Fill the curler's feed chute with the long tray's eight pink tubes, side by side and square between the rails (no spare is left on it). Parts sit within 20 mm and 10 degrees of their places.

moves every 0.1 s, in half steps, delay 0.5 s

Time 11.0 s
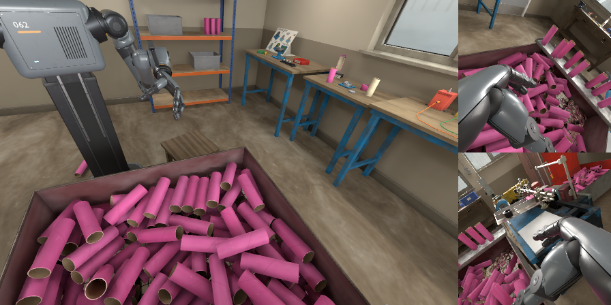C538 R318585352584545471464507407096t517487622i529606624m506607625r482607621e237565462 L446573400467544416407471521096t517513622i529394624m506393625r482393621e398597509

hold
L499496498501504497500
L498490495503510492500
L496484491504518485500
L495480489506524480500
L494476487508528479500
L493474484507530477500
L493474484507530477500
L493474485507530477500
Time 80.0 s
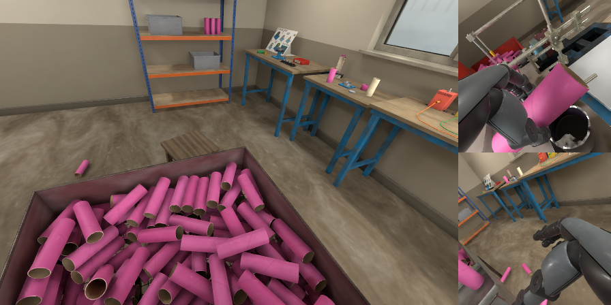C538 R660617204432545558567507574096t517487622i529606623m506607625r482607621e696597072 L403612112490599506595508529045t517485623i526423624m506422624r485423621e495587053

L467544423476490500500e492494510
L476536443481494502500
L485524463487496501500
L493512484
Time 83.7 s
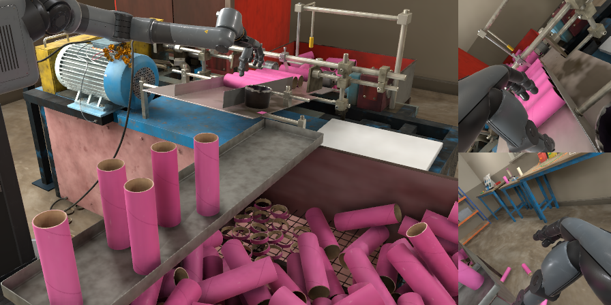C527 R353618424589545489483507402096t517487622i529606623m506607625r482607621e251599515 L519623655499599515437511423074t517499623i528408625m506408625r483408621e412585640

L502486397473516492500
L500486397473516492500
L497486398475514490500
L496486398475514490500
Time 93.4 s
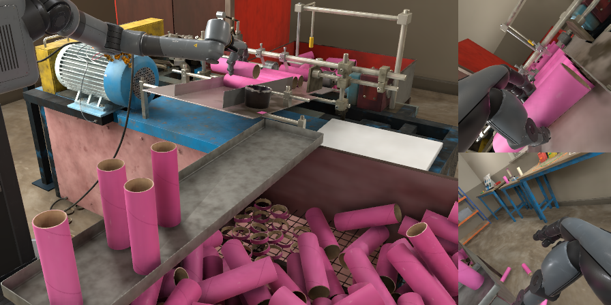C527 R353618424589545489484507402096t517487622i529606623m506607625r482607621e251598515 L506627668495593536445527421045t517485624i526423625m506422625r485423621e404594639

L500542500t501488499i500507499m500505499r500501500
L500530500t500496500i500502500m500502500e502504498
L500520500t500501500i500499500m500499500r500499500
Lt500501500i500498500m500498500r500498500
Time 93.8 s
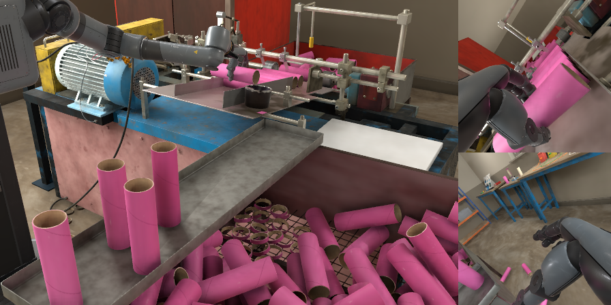C527 R353618424589545489484507402096t517487622i529606623m506607625r482607621e251598515 L506635668494593537446528421045t517485624i526423625m506422625r485423621e404598637

Lt500501500i500498500m500498500r500497500
L498502500t500502500i500498500m500498500r500497500
Lt500506500i501494500m500495500r500495500
Lt500509500i501492500m500493500r499494500
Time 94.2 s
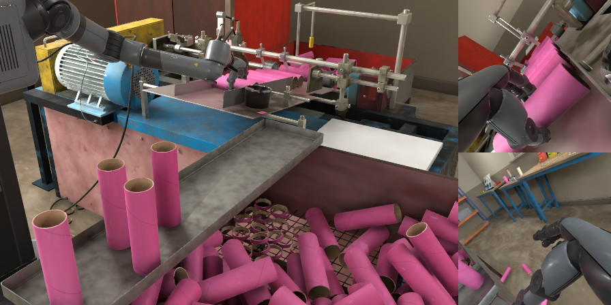C527 R353618424589545489484507402096t517487622i529606623m506607625r482607621e251599515 L506644669494593537446528421047t517486624i526423625m506422625r485423621e404599636

Lt500510500i501495500m500495500
Lt500510500
L501498496t500509499
L502484490t501509499
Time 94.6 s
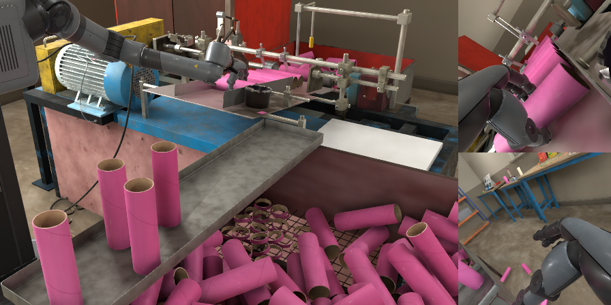C527 R353618424589545489484507402096t517487622i529606623m506607625r482607621e251599515 L506644668494593537446528421050t517486624i527420625m506419625r484420621e404599636

L502464484t501507499
L505442479500500500500t500499500
L509430467496502499500t500502501i501495500m500494500r499493500
L518430450492504497500t500501501
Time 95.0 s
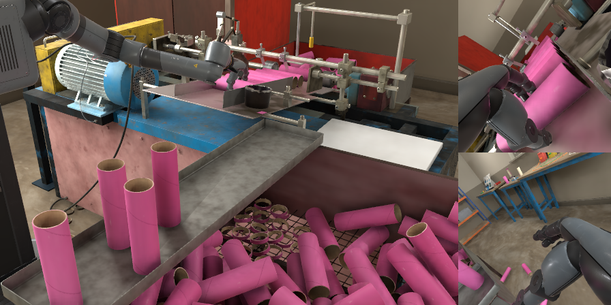C527 R353618424589545489484507402096t517487622i529606623m506607625r482607621e251599515 L506644668494593537446528421060t516490624i527414625m506413625r484415621e404599636

L526438437489506494500e521488497
L532450422485510494500e526494492
L534460412481512493500e526502486
L531466406479512491500e527508482
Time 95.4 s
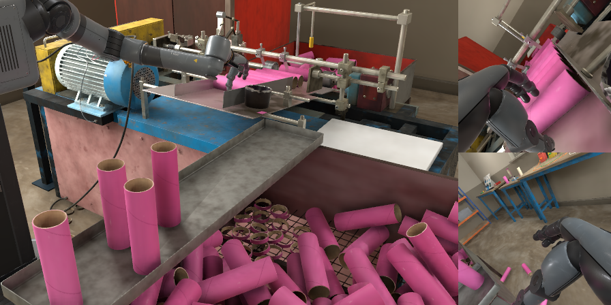C527 R353618424589545489484507402096t517487622i529606623m506607625r482607621e251599515 L507635664494593536445527421067t517497623i527414625m506413625r484414621e405597637

L529470403477512490500e525510480
L525478403477512490500e524514477
L522484400477512490500e520516477
L518488398477514490500
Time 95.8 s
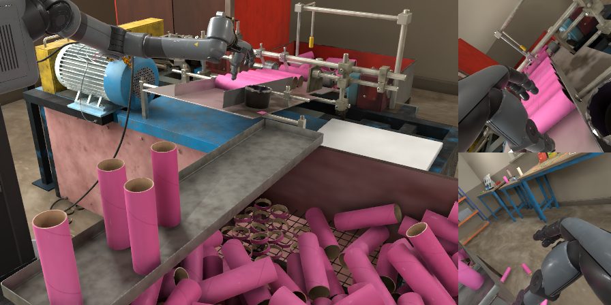C527 R353618424589545489483507402096t517487622i529606623m506607625r482607621e251599515 L513623649500596527442522422074t517499624i528409625m506408625r483408621e410597635

L514490397477514490500
L510492398477514490500
L506494398475512490500
L502494397475514490500e508522475
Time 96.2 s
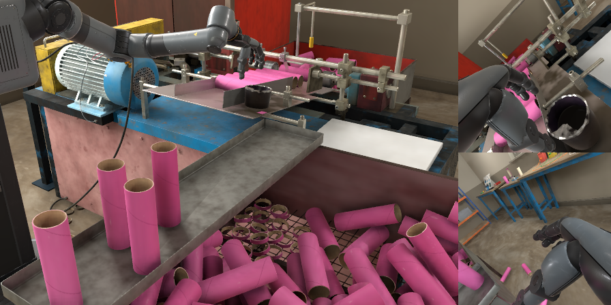C527 R353618424589545489483507402096t517487622i529606623m506607625r482607621e251599515 L518617628509599511436514424074t517499624i528409625m506408625r483408621e415599630

L498492396477514490500e504520476
L492494396477514490500e502524474
L488498397475514490500e498528471
L484504396475514490500e492530470
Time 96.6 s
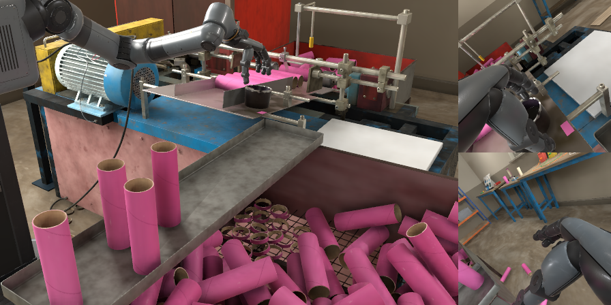C527 R353618424589545489483507402096t517487622i529606623m506607625r482607621e251599515 L521615605516598493429506430074t517499624i528409625m506408625r483408621e418604624

L481506398475512490500e488530472
L477510399475514490500e484530473
L473510401476514488500e480532473
L467512402476514488500e476532474
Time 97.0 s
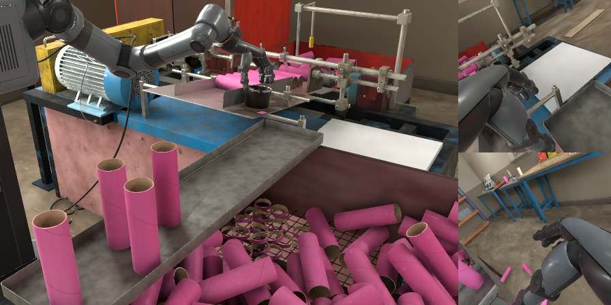C527 R353618424589545489483507402096t517487622i529606623m506607625r482607621e251599515 L520613581522594474423500437074t517499624i528409625m506408625r483408621e419609619

L462512403475514490500e472530473
L460512403475514490500e468530473
L456512404475514490500e464530474
L452514408475514490500e459530475
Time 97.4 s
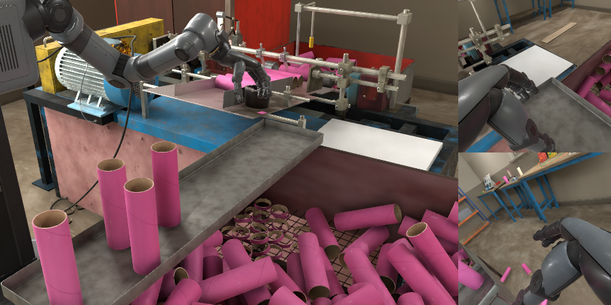C527 R353618424589545489484507402096t517487622i529606623m506607625r482607621e251599515 L515615556525584453416495446074t517499624i528409625m506408625r483408621e416616612

L447514411476516488500e455528477
L445514413476516488500e451526476
L440514414473514490500e447524474
L436512415473514490500e443522475
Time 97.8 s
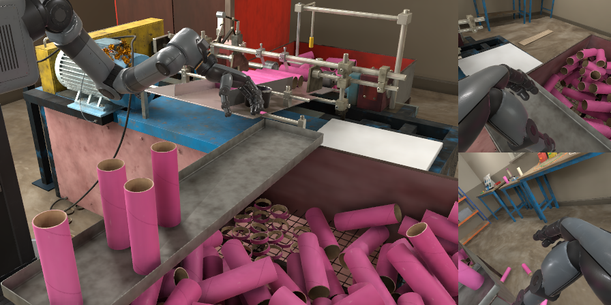C527 R353618424589545489484507402096t517487622i529606623m506607625r482607621e251598515 L507616537526574438411493455074t517499624i528409625m506408625r483408621e409623607

L434514419474516488500
L429514422474516488500
L428516426475514490500e435512474
L428514432475514490500e451506490
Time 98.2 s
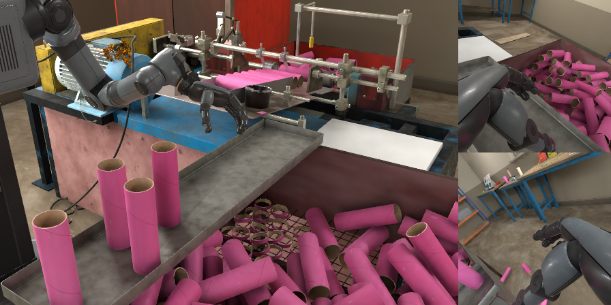C527 R353618424589545489484507402096t517487622i529606623m506607625r482607621e251598515 L495619517523559423406494467074t517499624i528409625m506408625r483408621e399628601

L436512442477514490500e469500505
L452510460483510493500e485498508
L471506477490506496500e493498507
L487504490e499498504
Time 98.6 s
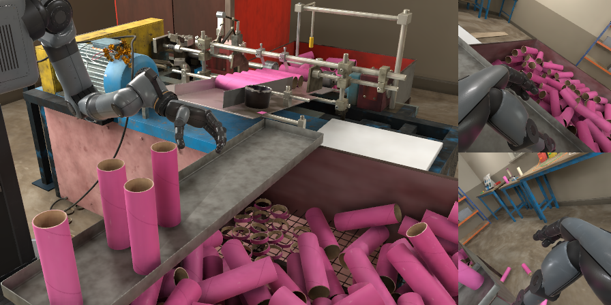C527 R353618424589545489484507402096t517487622i529606623m506607625r482607621e251598515 L480621499518541411402496478074t517499624i528409625m506408625r483408621e385632595

L497500495498502500500
L500500500
hold
L501502494
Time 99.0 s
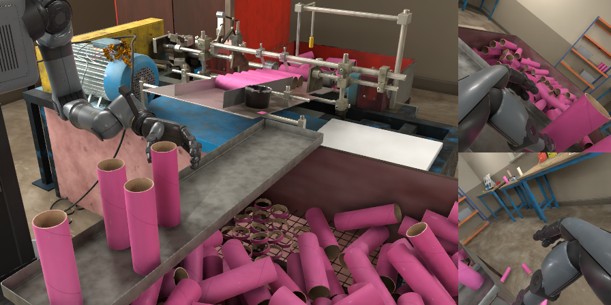C527 R353618424589545489484507402096t517487622i529606623m506607625r482607621e251599515 L467622488513527405401500486074t517499624i528409625m506408625r483408621e380632596

L501504478e516504488
L502506460e527506482
L503510452e530506474
L504512450e529504470
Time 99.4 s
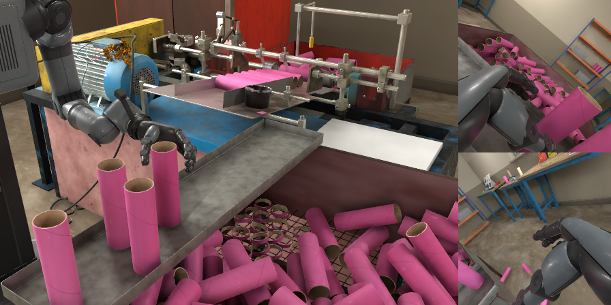C527 R353618424589545489484507402096t517487622i529606623m506607625r482607621e251598515 L466623487512526404401500488074t517499624i528409625m506408625r483408621e380632597

L505512452e531502472
L504512458t500497500i500502500m500504500r500505500e530500478
L503508470t500491500i499508500m500510500r501510500e523500485
L503504482t500489500i499510500m500512500r501512500e516500490
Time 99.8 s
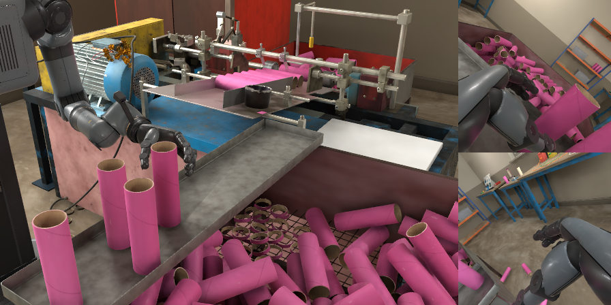C527 R353618424589545489484507402096t517487622i529606623m506607625r482607621e251599515 L467624480512526404401500488074t517499624i528409625m506408625r483408621e385633592

L501502492t500490500i499509500m500511500r501510500
Lt500492500i500503500m500505500r500505500
Lt500498500i500504500m500503500r500503500
Lt500503500i500505500r500505500
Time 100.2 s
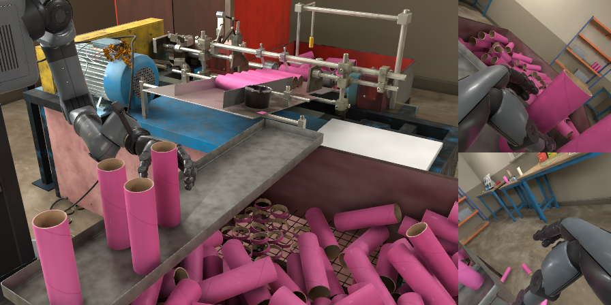C527 R353618424589545489483507402096t517487622i529606623m506607625r482607621e251598515 L468626472512526404401500488071t517498624i528410625m506410625r484410621e390633587

hold
Li499506499r500505500
Li499507499r500499500
hold
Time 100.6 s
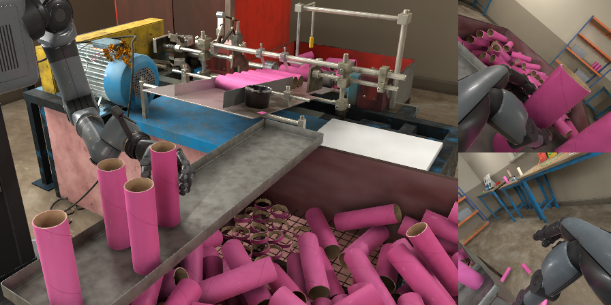C527 R353618424589545489484507402096t517487622i529606623m506607625r482607621e251598515 L468626470512526404401500488050t517487624i527419625m506421625r485421621e391633587

Lt500493500i500502500m500503499r500501500
Lt501486499i500504499m500504499r500502500
Lt501481498i499507499m500505499
Li499509498m500504499r500503499
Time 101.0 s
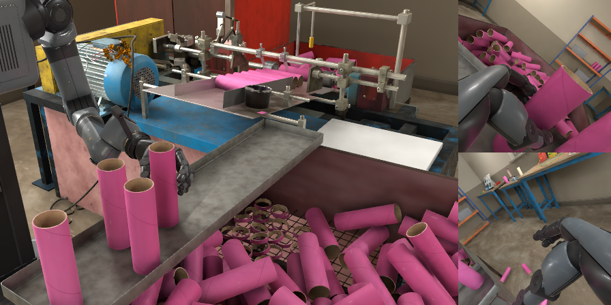C527 R353618424589545489484507402096t517487622i529606623m506607625r482607621e251598515 L468626470512526404401500488051t517492624i526426625m506422625r485425621e391633587

Lt501483498i499512498m500506499
hold
Lr500502500
Li499511498
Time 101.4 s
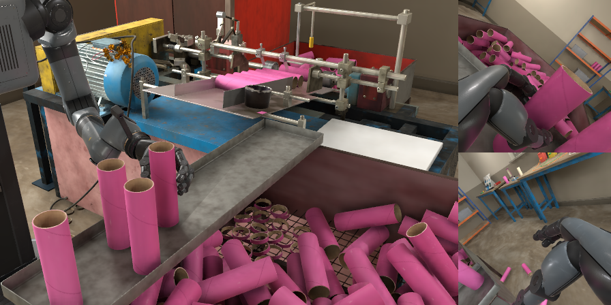C527 R353618424589545489484507402096t517487622i529606623m506607625r482607621e251598515 L468626470512526404401500488047t517488624i526426625m506424624r485425621e391633587

L500492502
L501476508
L505456517502500500500
L518444529506496503500
L532442541510494504500
L550450556515490506500e567474537
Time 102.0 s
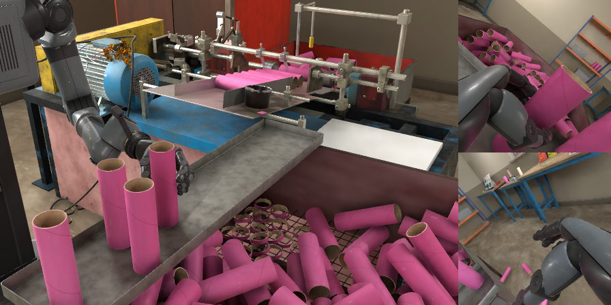C527 R353618424589545489484507402096t517487622i529606623m506607625r482607621e251598515 L468626470512526404401500488046t517488624i526427625m506425625r485426621e392633587

L565462567521488509500
L571474576523488510500
L569482579525486510500
L566484583525486510500e545464535
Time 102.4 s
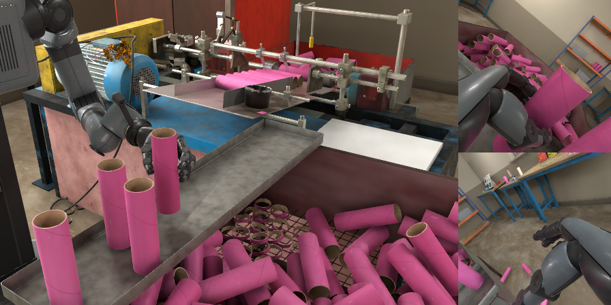C527 R353618424589545489484507402096t517487622i529606623m506607625r482607621e251598515 L470617475513529405401499486046t517488624i526427625m506425625r485426621e399631592

L564484585525486510500e543460537
L561486588525486510500e537462536
L557488592525484510500e529464533
L552486593523484510500e525464532
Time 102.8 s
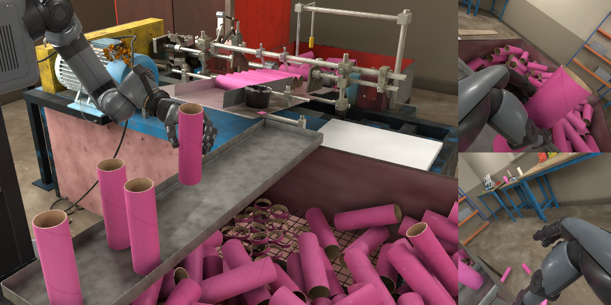C527 R354618424589545489484507402096t517487622i529606623m506607625r482607621e251598515 L485611490519543412403495477046t517488624i526427625m506425625r485426621e412624600

L548486594523486510500e521464532
L546488596525486510500e519466531
L542488597525486510500e515466531
L537486599525486510500e512466530
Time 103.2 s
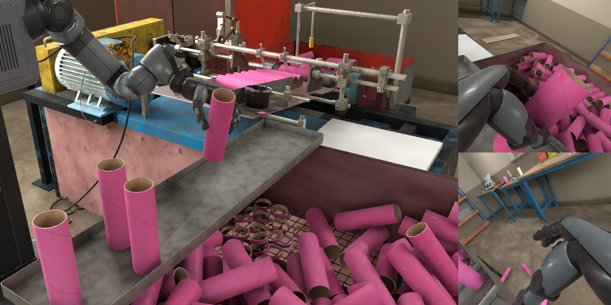C527 R354618424589545489484507402096t517487622i529606623m506607625r482607621e251598515 L498608509523560424406493466046t517488624i526427625m506425625r485426621e420616608

L533486600525486510500e508466530
L529488602523486510500e506466529
L523488603523486510500
L518488604525486510500
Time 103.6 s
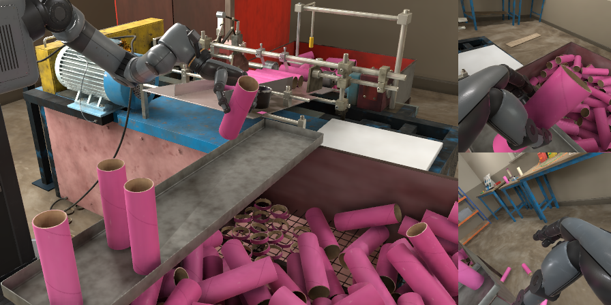C527 R353618424589545489484507402096t517487622i529606623m506607625r482607621e251599515 L509606530526574438411494455046t517488624i526427625m506425625r485426621e424608615

L516488604525486510500
L512490605525486510500
L506492604523486510500e491470531
L502496606523486510500e487470530
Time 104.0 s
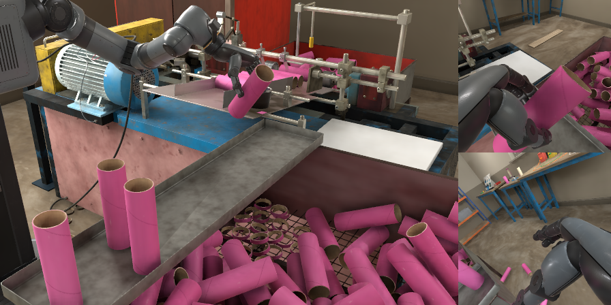C527 R353618424589545489484507402096t517487622i529606623m506607625r482607621e251598515 L516604553526585455416496445046t517488624i526427625m506425625r485426621e425601621

L498502605525486510500e484476528
L494512602523486510500e478482527
L490522602523486510500
L486524601523486510500
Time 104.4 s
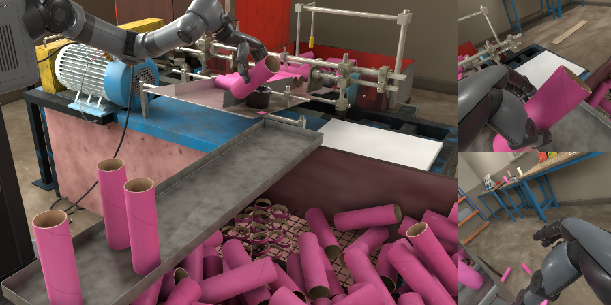C527 R353618424589545489484507402096t517487622i529606623m506607625r482607621e251599515 L519602576523594473423501437046t517488624i526427625m506425625r485426621e424595627

L482526600523488510500
L478528600523488508500
L475530597523486510500e466488525
L471532597523486510500e468486523
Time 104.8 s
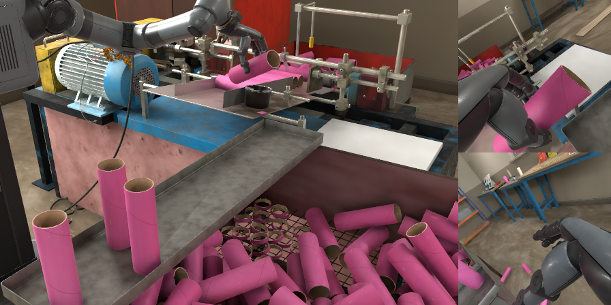C527 R353618424589545489484507402096t517487622i529606623m506607625r482607621e251598515 L519604599518598491429506430046t517488624i526427625m506425625r485426621e419591633

L467532596523486510500e466490521
L461534593523486510500e465494519
L460536589523488510500e465494517
L459536585521488509500e465494515
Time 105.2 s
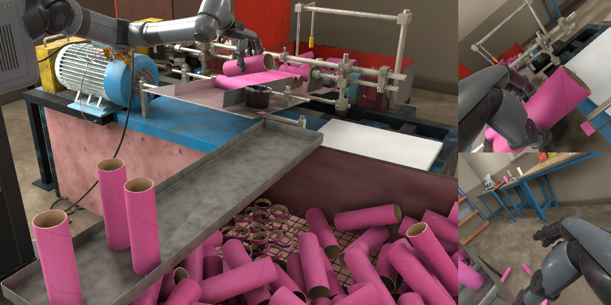C527 R353618424589545489484507402096t517487622i529606623m506607625r482607621e251598515 L514611625510599511437515424046t517488624i526427625m506425625r485426621e413589638

L462534573519490507500
L474526551514492504500
L483516530508496503500
L492506513504498503500
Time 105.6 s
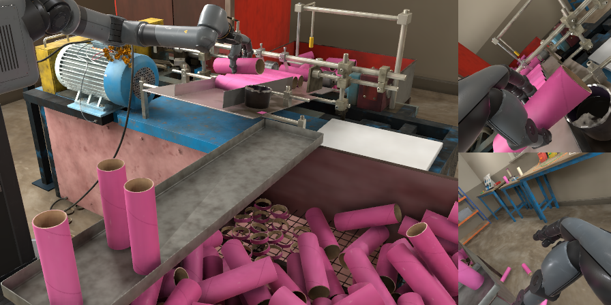C527 R353618424589545489484507402096t517487622i529606623m506607625r482607621e251598515 L507617643502596526442523422046t517488624i526427625m506425625r485426621e405588642

hold
hold
hold
L500516500
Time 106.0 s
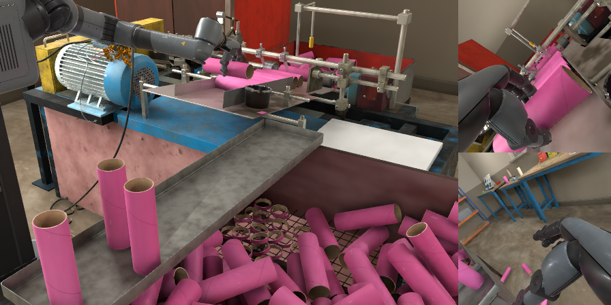C527 R353618424589545489484507402096t517487622i529606623m506607625r482607621e251598515 L500624657496593537446529421046t517488624i526427625m506425625r485426621e400588644

L500536500
L500554500500500498500e499512496
L500560500e501510496
L500554500
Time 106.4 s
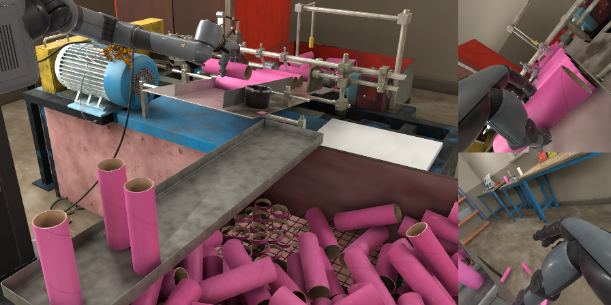C527 R353618424589545489484507402096t517487622i529606623m506607625r482607621e251598515 L500624658495592538446530421046t517488624i526427625m506425625r485426621e400587644

L500544500t500487499i500508499m500504499
L500530500t500496500i500503500m500501500r500501500
L500518500t500501500i500499500m500499500r500499500
Lt500501500i500499500r500498500
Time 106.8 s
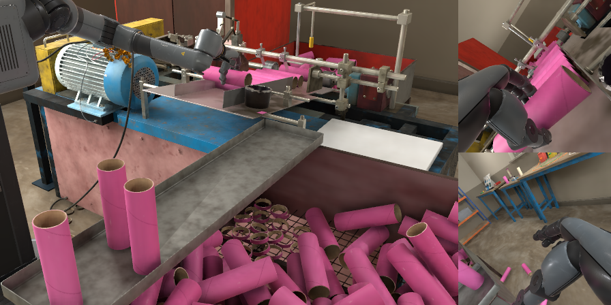C527 R353618424589545489484507402096t517487622i529606623m506607625r482607621e251598515 L500634658496592539447531421046t517488624i526427625m506425625r485426621e400590643

L500502498t500501500i500498500m500498500r500497500
Lt500502500i500498500m500498500r500497500
Lt501506500i501493500m500493500r499493500
Lt501509500i501488500m500490500r499491500
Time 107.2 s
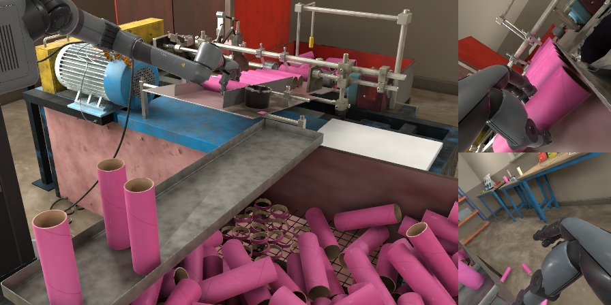C527 R353618424589545489484507402096t517487622i529606623m506607625r482607621e251598515 L500642658496592539447531421048t517490624i526426625m506425625r485426621e400592642

Li501491500m500493500
L498504500t501509500i500496500
L498498498t501509499
L500484490t501509499
